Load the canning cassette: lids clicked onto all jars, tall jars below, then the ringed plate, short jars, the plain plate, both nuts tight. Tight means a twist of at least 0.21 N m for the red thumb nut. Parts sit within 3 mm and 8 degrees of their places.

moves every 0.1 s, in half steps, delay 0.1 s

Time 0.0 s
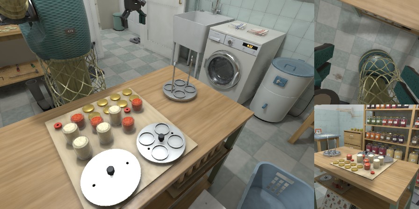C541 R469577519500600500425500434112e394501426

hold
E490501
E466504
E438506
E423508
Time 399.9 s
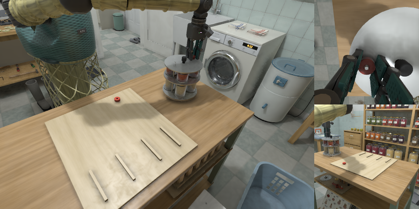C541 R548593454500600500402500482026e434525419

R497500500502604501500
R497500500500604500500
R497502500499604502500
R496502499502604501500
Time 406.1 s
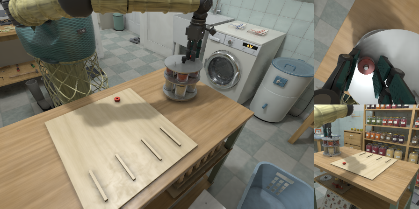C541 R548593454500600500443500418036e434529417

hold
hold
hold
R499498502499504502500
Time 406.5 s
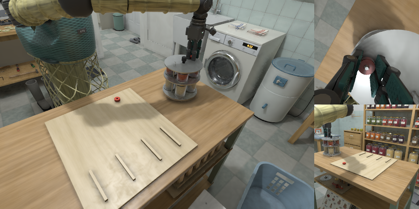C541 R548593454500600500444501417025e434529417

R497498500499536502500
R497500500500576500500
R497500500500598500500
R497500500500602500500
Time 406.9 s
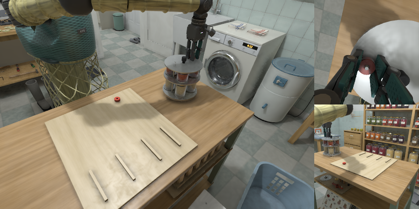C541 R548593454500600500412500452025e434527418

R497500500500604500500
R497500500502604501500
R497500500502604501500
R497500500500604500500
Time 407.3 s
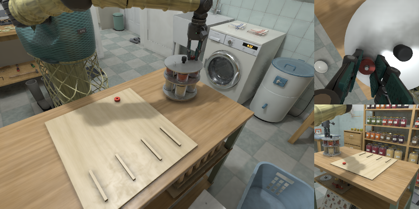C541 R548593454500600500404500527025e433524419

R497500500499604502500
R496500499500604503500
R496500499502604501500
R496500499500604500500
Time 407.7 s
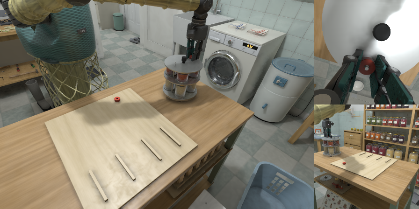C541 R548593454501600501450500586025e433519421

R497500500499604502500
R496500502500604503500e502472520
R496500502500604503500
R494500500500602503500
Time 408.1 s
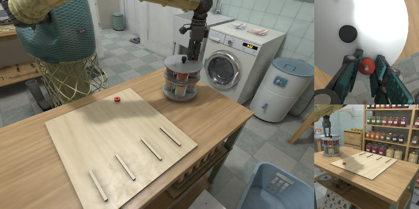C541 R548593454501600500525500597025e433514424

R496500499500604503500
R496502502499604502500
R496502502499604502500
R496502502499604502500
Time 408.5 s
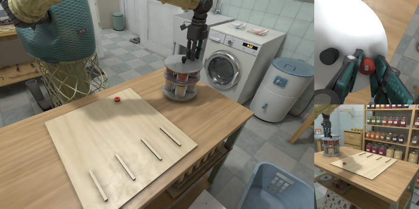C541 R548593454501600500585499552025e433509428

R497502500500604503500
R497502500502604501500e501470530
R497502500499604502500
R497502500499602502500
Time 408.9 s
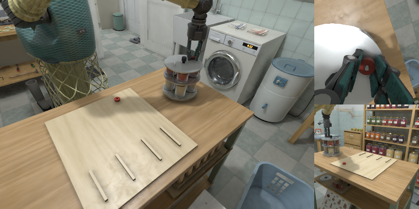C541 R548593454501600500597500478025e434503434

R497502500499588502500
R496502499500568503500
R496502499500540503500
R497502500499516502500
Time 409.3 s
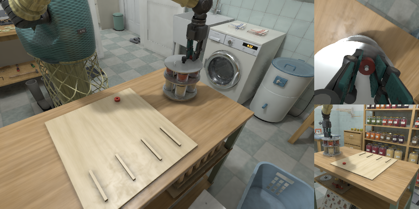C541 R548593454501600500575500433025e434499438

hold
hold
R500500500500500500500
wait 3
R500500500500500500511
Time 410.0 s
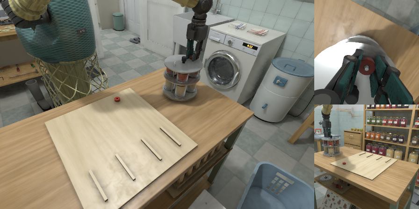C541 R548593454500600500574500432025e434499439

hold
hold
hold
R499498502500490500500
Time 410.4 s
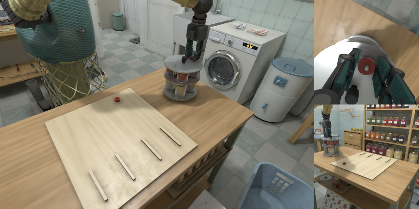C541 R548593454500600500574500432036e434499439

R497500500500454500500
R497502500500416500500
R498502499500400500500
R498500499500398500500
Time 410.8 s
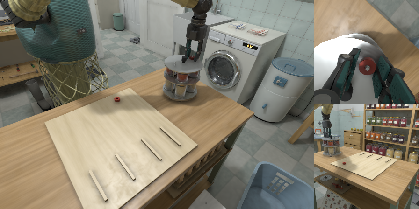C541 R548593454500600500595500469036e434503433

R499500502500398500500
R499500502500398500500
R500500500500398500500e501522483
R500500500500398500500
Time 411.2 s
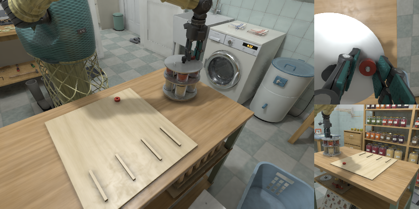C541 R548593454500600500590500544036e433509428

R502500501500398500500
R500500500500398500500
R500500500500398500500
R500500500500398500500
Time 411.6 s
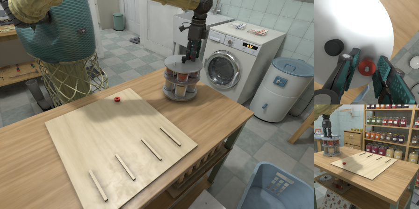C541 R548593454500600500533500594036e433515424

R499500502500398500500
R499500502500398500500
R500498500501398498500
R500500500500398500500
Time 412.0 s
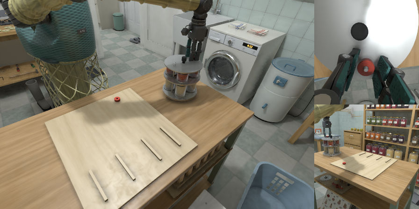C541 R548593454500600500458500591036e433520421

R500500500500398500500
R500500503500398500500e501516493
R500500500500398500500
R500498500500398500500
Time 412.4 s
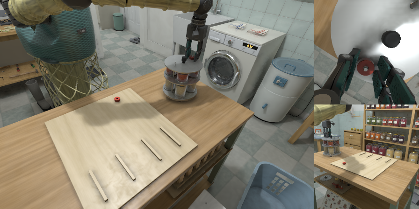C541 R548593454500600500406500535036e434524419

R500500500500398500500
R500502500500398500500
R500500500500398500500
R499500502500402500500
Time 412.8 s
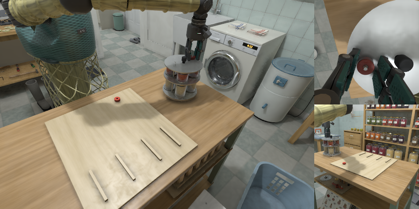C541 R548593454500600500408500460036e434528417

R500500503500418500500
R502500501500440500500
R500498500498470499500
hold
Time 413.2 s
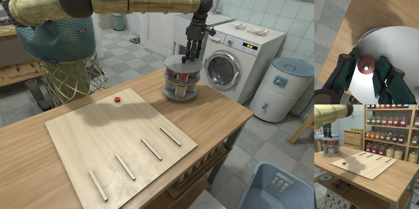C541 R548593454500600500442500418036e434530417

R499498502500500500500
R500500503500500500484
hold
R500500500
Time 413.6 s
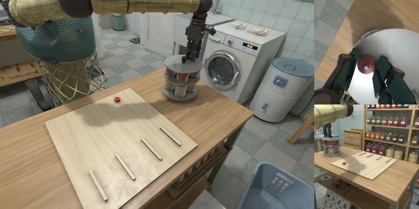C541 R548593454500600500443500418031e434530417

hold
R497498500502510501500
R497498500502546501500
R497500500500584500500
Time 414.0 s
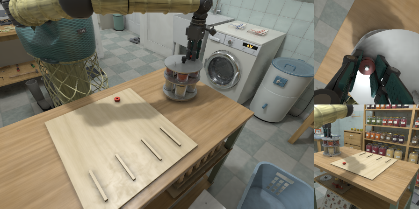C541 R548594454500600500437500422025e434530417

R497500500500600500500
R497500500500604500500
R497500500500604500500e498474509
R497500500500604500500
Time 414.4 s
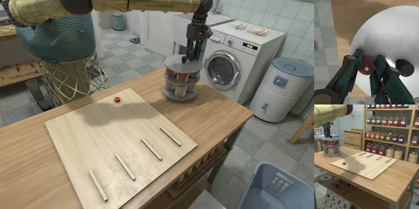C541 R548594454500600500401500484025e434526419

R497500500500604500500
R496500499500604500500
R496500499500604500500
R496500499502604501500
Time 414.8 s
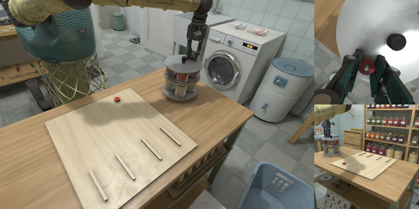C541 R548593454501600500418500558025e433521420

R496500499502604501500
R496500499500604503500
R497500500500604503500
R497500500499604502500
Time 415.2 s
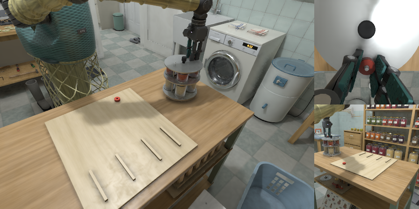C541 R548593454500600501482500598025e433517422

R496500499499604502500
R496500499500604503500
R496500499500604503500
R496502499499604502500e501468524
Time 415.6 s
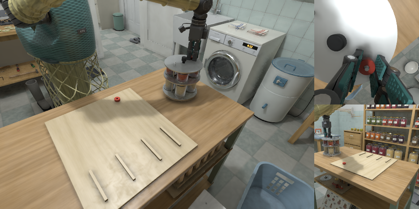C541 R548593454500600501556499583025e433512426

R497502500499604502500
R497502500499604502500
R496502499499606502500
R496502499500606503500
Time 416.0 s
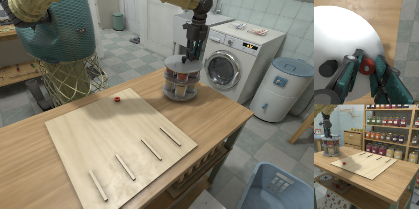C541 R548593454501600500598499520025e434506431

R496502499500604503500
R496502499499598502500
R496502499499582502500
R496502499500562503500
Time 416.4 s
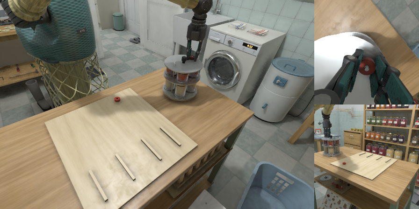C541 R548593454501600500586499449025e434501436

R496502499500534503500
hold
hold
R500500500500500500500
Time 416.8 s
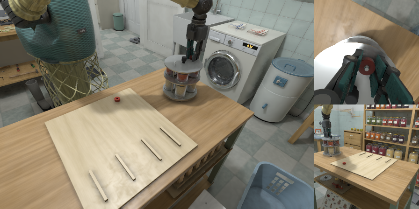C541 R548593454501600500574500432025e434500437

hold
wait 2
R498500499500500500511
hold
hold
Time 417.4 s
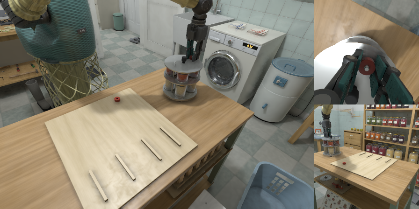C541 R548594454501600500574500432036e434500437

hold
R500498503500496500500
R499500502499462502500
R497502500499422502500
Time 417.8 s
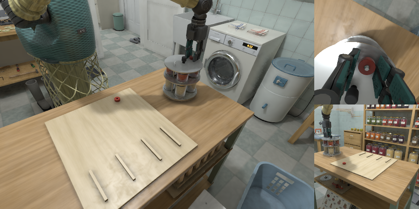C541 R548593454500600500581500441036e434501436

R498502499500402500500
R500500500500398500500
R499500502500398500500
R500500503500398500500
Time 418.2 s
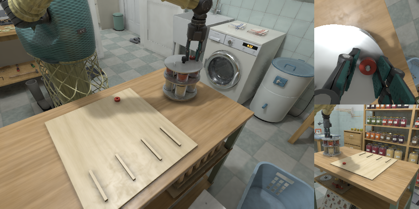C541 R548594454500600500599500513036e433507430

R500500500500398500500
R500500500500398500500
R500498500500398500500e500520484
R499500502500398500500
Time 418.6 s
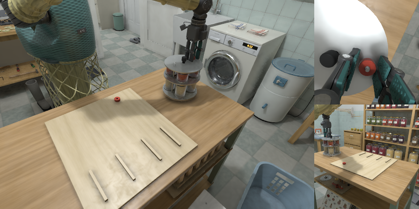C541 R548594454500600500562500578036e433512425

R500500503500398500500
R500500500500398500500
R501500498500398500500
R500500500500396500500
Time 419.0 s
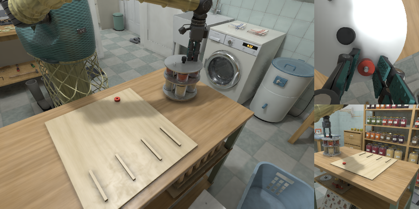C541 R548594454500600500490500599036e433518422

R499500502500398500500
R499500502500398500500
R500500500500398500500
R502500501500398500500
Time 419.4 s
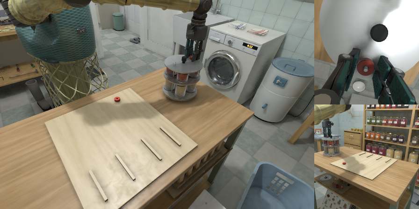C541 R548594454500600500423500564036e433523419

R502500501500398500500
R500500500500398500500
R500500500500398500500
R500498500500398500500
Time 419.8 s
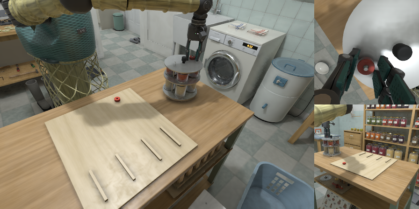C541 R548594454500600500400500492036e434527418

R499500502500398500500
R499500502498400499500
R500500500498414499500
R500500500500436500500
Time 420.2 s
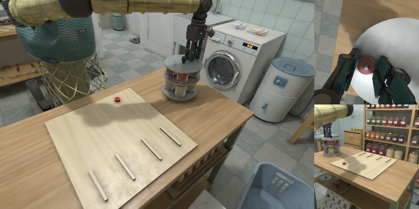C541 R548594454500600500431500428036e434530416

R499500502500464500500
hold
R500500500500498500500
R502500501500500500484
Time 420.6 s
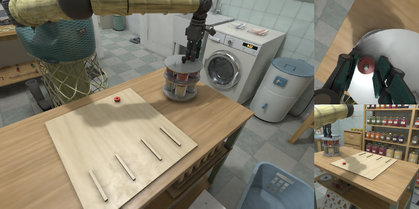C541 R548594454500600500443500418036e434531416

hold
R499500502
hold
R497498500500504500500
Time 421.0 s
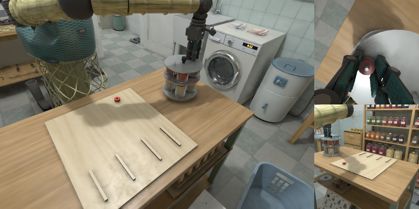C541 R548594454501600500443500418025e434531416

R497500500500538503494e500490506
R497500500502580501500
R497500500500600500500
R497500500500602500500
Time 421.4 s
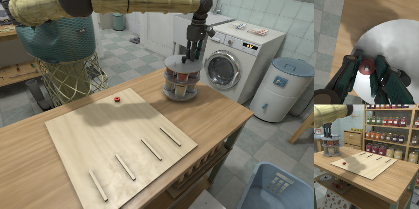C541 R548594454500600500412500453025e434528417

R497500500502604501500
R497500500502604501500
R497500500500604500500
R497500500499604502500
